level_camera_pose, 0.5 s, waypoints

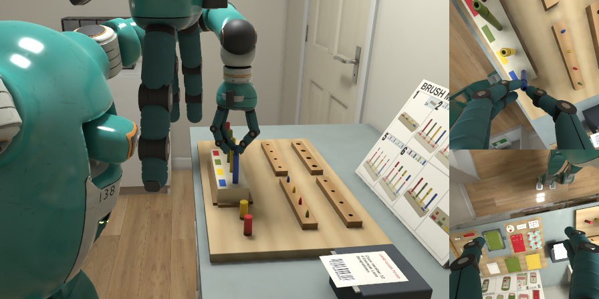R -43 120 336, 0 100 0, 4 0 100, 126, tips 0 -75 146, 12 74 147, -12 74 147. L 29 338 859, 0 100 0, 91 0 -42, 9, tips 0 11 145, 12 -12 145, -12 -18 147. Base. Camera 493, 1 37 93, 100 -1 0
R489530334500600500504500600126t500500500i500500500m500500500 L507584465500600500591500458009t500500500i500500500m500500500 B500500500

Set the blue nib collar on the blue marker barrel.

L507585465500600500591500458006t500499499i500502499m500499500
